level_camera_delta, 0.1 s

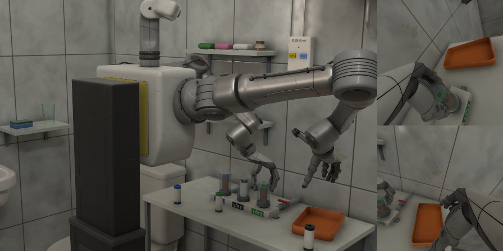R 424 464 1482, -21 93 32, 79 -3 62, 104, tips 9 -10 133, 25 112 135, 7 113 135, -11 113 131. L 295 571 1716, -1 100 0, -99 -1 -14, 43, tips 14 -20 134, 26 -80 136, 7 -80 136, -11 -73 132. Base. Camera 1458, 0 19 98, 100 -1 0

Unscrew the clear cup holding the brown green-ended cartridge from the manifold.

R501501498t500500500 L503499499500444499485t502479496i498514497m500507498r500499500 B500500500
